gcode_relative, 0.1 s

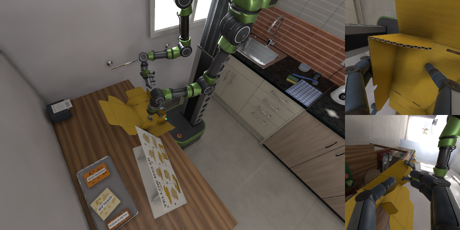R 362 -112 931, 11 97 -23, -26 25 93, 31, tips 0 -23 145, 12 24 146, -12 24 146. L 451 118 882, -39 -12 -91, 92 6 -39, 97, tips 0 58 146, 12 -56 147, -12 -57 147. Base. Camera 831 674 1834, -40 -42 -81, -81 57 11

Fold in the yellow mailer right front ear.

T1 G91 G1 X7.1 Y-0.1 Z-0.6 A0.0 B0.0 C0.0 S34.8
T2 G91 G1 X0.0 Y0.0 Z0.0 A0.0 B0.0 C0.0 S98.7
